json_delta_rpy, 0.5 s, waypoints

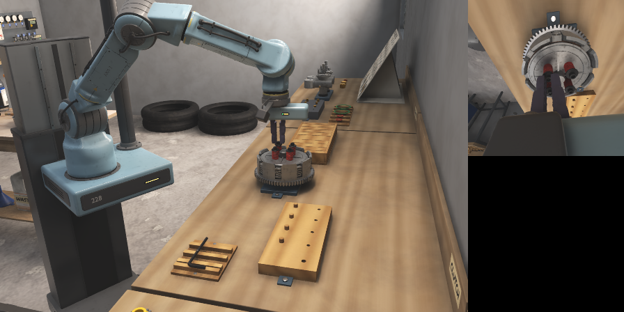R 569 294 114, 0 1 -100, 79 61 0, 8. Base. Camera 1305 -438 460, -73 59 -35, 64 77 -5

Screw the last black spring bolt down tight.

{"arm": {"position": {"x": -0.8, "y": 4.1, "z": -2.1}, "rotation": {"roll": -0.5, "pitch": 0.1, "yaw": -60.6}, "grip": 0.00}}
